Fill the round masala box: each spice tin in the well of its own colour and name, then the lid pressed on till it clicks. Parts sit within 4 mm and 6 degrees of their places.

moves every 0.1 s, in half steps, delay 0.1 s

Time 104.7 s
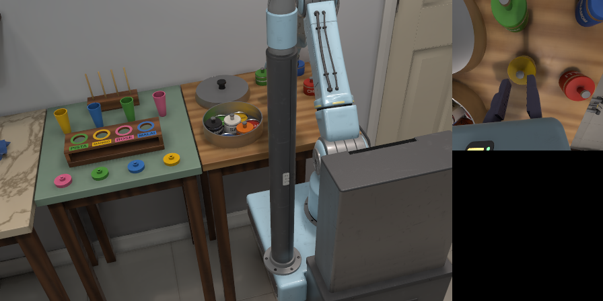C538 R535714617482593532586500550028e549612540

R490522505
R492514503
R496508502
hold
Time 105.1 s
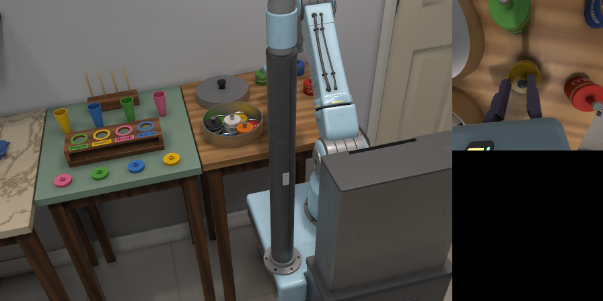C538 R533719618482593532586500550028e548615543

hold
hold
R500500498500500500471
hold
hold
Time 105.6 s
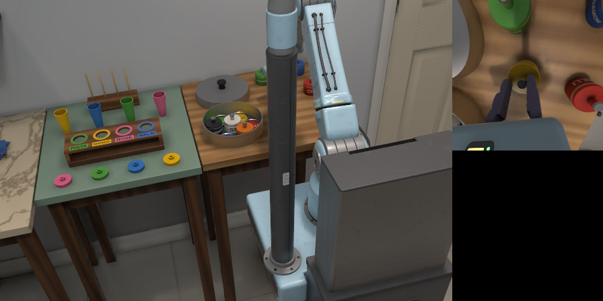C538 R533719618482593532586500550022e548615543

hold
hold
hold
R500492500
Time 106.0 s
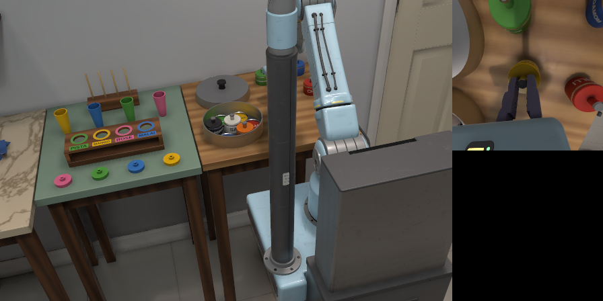C538 R533719618482593532586500550014e548615543

R498480500
R490460493e499478478
R479440481500496500500
R462436464500490500500
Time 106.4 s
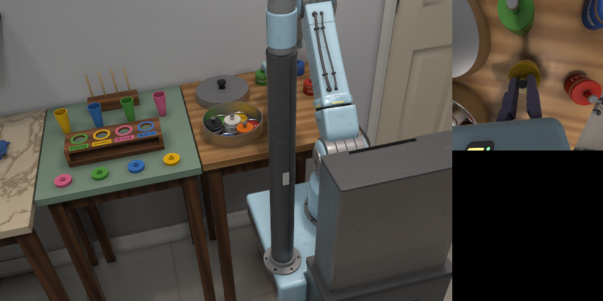C538 R532714618482593532586500550014e548612541

R443450448500484500500
R434470440500482500500
R428482433500478500500
R424492429500476500500
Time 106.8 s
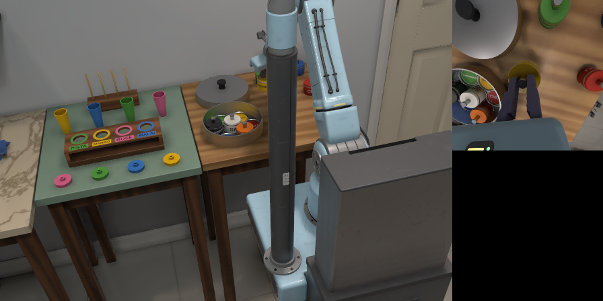C538 R519703605478593530579500561014e544604531

R426498431500478500500
R428500433500480502500
R432502436498482502500
R445504448498488500500
